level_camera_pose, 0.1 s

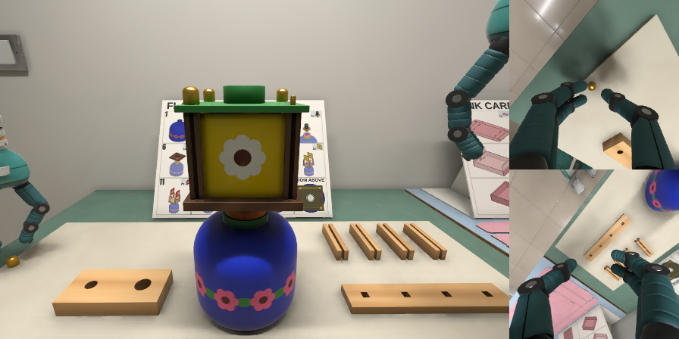R 247 47 223, 0 100 -1, -72 1 69, 50, tips 0 -34 146, 12 33 147, -12 33 147. L -394 223 343, 0 100 -1, 71 1 70, 20, tips 0 19 145, 12 -18 147, -12 -18 147. Base. Head 0 17. Camera 281, 0 30 96, 100 0 0
R562512306500600499428501569050t500500500i500500500m500500500 L401556336500600499571501570020t500500500i500500500m500500500 B500500500 E500500

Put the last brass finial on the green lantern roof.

L402558335499600499571501570020t500501500
